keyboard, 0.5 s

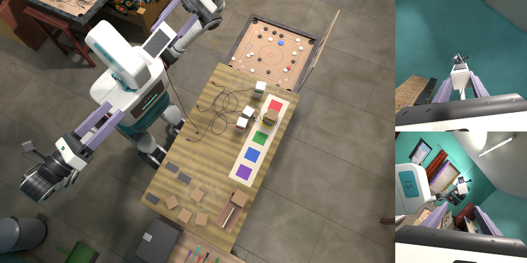R -271 638 280, 64 0 77, 64 -56 -53, 84. L -135 599 483, -60 5 -80, -68 -55 48, 48. Base. Camera 1416, -7 95 32, 100 7 0

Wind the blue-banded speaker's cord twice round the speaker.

R> k37 l44 L> a3 f4 w4 i1 e2 j1 x10
